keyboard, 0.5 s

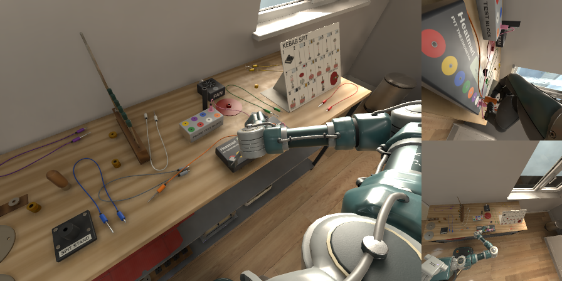R 200 508 481, 74 59 33, -41 1 91, 2, tips 18 34 106, 19 56 108, 7 45 63, -10 43 56, -22 42 50. Base. Camera 594, 0 76 65, 100 0 0

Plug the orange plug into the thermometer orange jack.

> d1 f7 x2
